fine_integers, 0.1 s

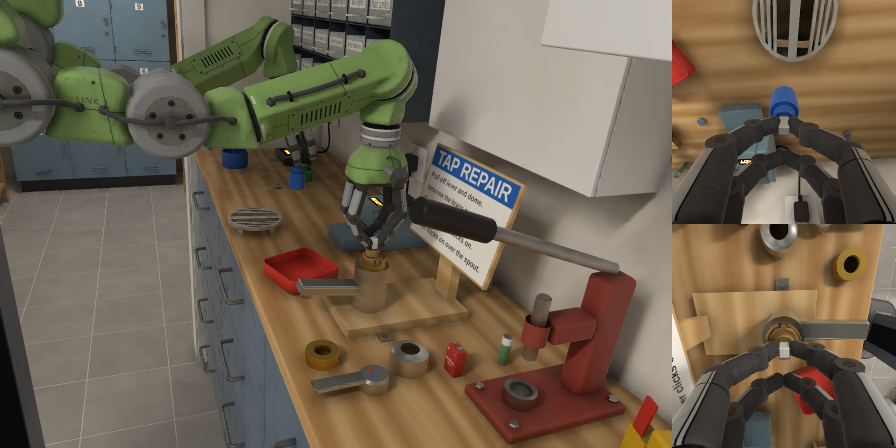R 579 -80 141, 0 0 -100, -98 -18 0, 6, tips 18 -10 147, 18 12 147, -18 5 146, -18 -7 146. L 508 277 167, 29 2 -96, -6 100 0, 4, tips 18 9 146, 18 -10 147, -18 -5 145, -18 5 145. Base. Camera 379 -820 477, 17 90 -39, 98 -16 6
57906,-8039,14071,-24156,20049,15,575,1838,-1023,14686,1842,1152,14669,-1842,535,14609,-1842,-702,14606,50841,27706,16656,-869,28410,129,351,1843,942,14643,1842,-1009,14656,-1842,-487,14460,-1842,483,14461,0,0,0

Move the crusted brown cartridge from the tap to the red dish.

57901,-8042,14067,-24153,20051,19,0,1838,1377,13386,1842,-2148,12769,-1842,-2365,12709,-1842,2298,12706,50846,27722,16665,-868,28414,137,0,1843,-1318,13447,1842,2125,12837,-1842,2062,12796,-1842,-2066,12797,-5,15,-1
